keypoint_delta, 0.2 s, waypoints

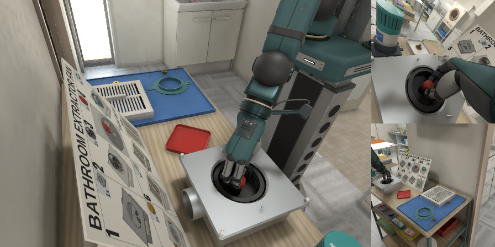R 138 413 325, 5 100 -7, -63 -2 -78, 19, tips 13 28 124, 22 64 125, 4 60 124. Base. Camera 496, 3 64 77, 100 -5 0

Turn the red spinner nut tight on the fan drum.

R482510529532483423539485461t505513497i499493498m500498499 B500500500
